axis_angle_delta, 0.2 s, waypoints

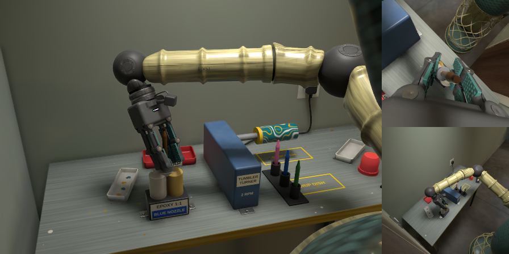R 691 -3 159, -48 -18 -86, -35 93 0, 31. Camera -46 263 613, 83 -37 -43, -41 -91 -1

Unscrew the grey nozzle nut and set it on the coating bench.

position: 0.2 -0.1 0.0; rotation: 0.00 0.00 1.00 26.0; gripper: 0.0
